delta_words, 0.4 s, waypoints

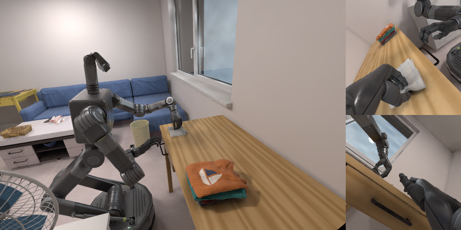R -144 633 953, 88 41 25, 39 -91 11, 0, tips 64 96 80, 23 80 105, 4 84 111, -13 79 106, -32 69 91. L -24 585 1118, 2 100 -5, -27 5 96, 14, tips 15 -26 125, 21 -56 126, 4 -54 126, -13 -52 122, -28 -54 109. Base. Camera 1362, -3 39 92, 100 7 0

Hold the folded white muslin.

R right 0t500500499i500500500m500500500r500500500l500500500 L left 1 down 3 tipaway 0 close 14t500495499i500508499m500502499r500505500l500505500 B500500500
